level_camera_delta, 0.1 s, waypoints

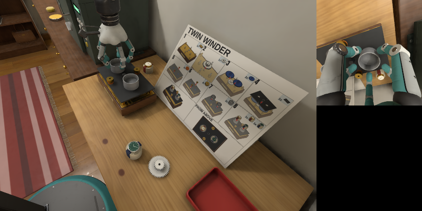R -150 381 566, 0 100 0, 61 0 79, 72, tips 0 -44 146, 41 -13 147, 26 35 146, -26 36 147, -42 -13 147. Camera 505, 4 76 65, 100 -5 0

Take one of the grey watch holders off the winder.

R500518500500500500501t500500500i500500500m500500500r500500500l500500500
